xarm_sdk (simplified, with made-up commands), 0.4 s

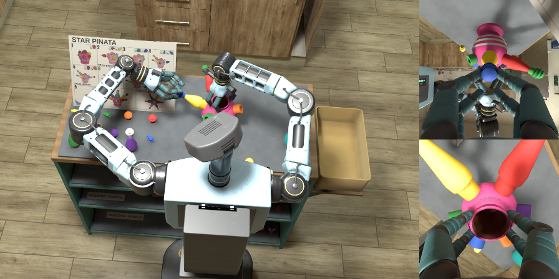R 488 4 1031, 1 0 -100, 76 -65 0, 53, tips 18 -33 130, 19 36 131, -19 36 131, -19 -33 130. L 505 167 1066, -10 -91 -41, 99 -10 0, 23, tips 19 19 131, 19 -20 131, -19 -17 131, -19 16 131. Base. Camera -635 45 2566, 53 -1 -85, 5 -100 4
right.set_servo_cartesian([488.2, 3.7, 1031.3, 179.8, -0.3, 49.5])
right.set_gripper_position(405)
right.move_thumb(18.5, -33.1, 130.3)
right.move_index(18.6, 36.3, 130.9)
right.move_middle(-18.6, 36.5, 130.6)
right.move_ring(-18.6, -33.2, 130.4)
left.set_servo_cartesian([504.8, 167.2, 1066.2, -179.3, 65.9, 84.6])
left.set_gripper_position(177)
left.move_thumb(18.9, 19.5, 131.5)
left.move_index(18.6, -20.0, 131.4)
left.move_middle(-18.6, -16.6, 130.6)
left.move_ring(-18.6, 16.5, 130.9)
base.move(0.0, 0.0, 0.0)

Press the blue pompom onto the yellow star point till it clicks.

right.set_servo_cartesian([487.9, 4.6, 1026.5, 179.9, -0.1, 49.7])
right.set_gripper_position(293)
right.move_thumb(17.6, -22.9, 129.4)
right.move_index(20.6, 13.8, 127.1)
right.move_middle(-16.6, 14.5, 126.5)
right.move_ring(-16.6, -15.1, 126.4)
left.set_servo_cartesian([504.8, 167.6, 1065.4, -179.1, 66.0, 84.7])
left.set_gripper_position(381)
left.move_thumb(18.9, 36.2, 130.4)
left.move_index(18.6, -33.4, 131.4)
left.move_middle(-18.6, -32.1, 130.7)
left.move_ring(-18.6, 32.0, 130.9)
base.move(0.0, -0.1, 0.0)
